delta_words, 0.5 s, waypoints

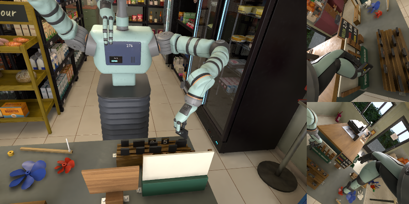R -140 161 657, 0 100 0, 14 0 -99, 81, tips 13 -10 103, 18 89 104, 3 90 105. L 137 469 565, 17 97 18, 67 -25 70, 6, tips 13 -31 104, 18 -49 105, 3 -50 105. Base. Camera 701, 3 53 85, 100 -5 0

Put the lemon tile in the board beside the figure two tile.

R right 0 L right 58 up 23 near 52 tipnear 3 ccw 42 tipleft 1 close 6t501492498i499506497m500503498 B500500500
